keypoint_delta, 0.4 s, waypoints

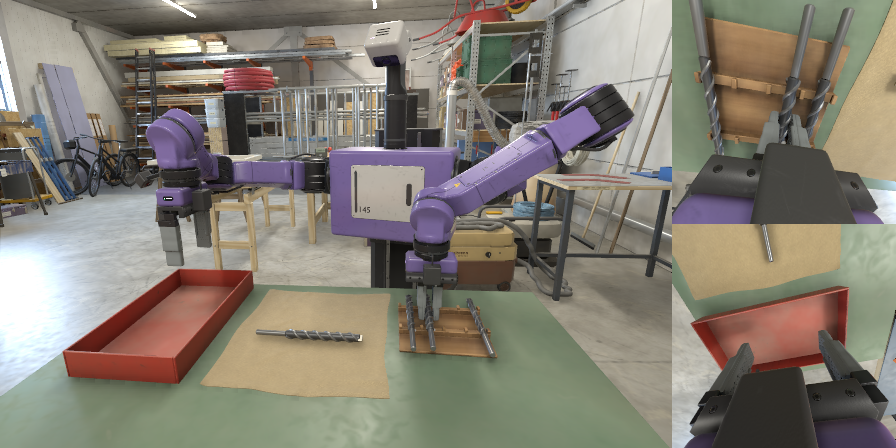R -280 223 673, 0 100 0, -15 0 -99, 94. L 180 373 690, 0 100 0, -99 0 16, 17. Base. Camera 404, -1 26 97, 100 2 0

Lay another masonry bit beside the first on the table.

R500500500 L499474500517500498484500503 B500500500
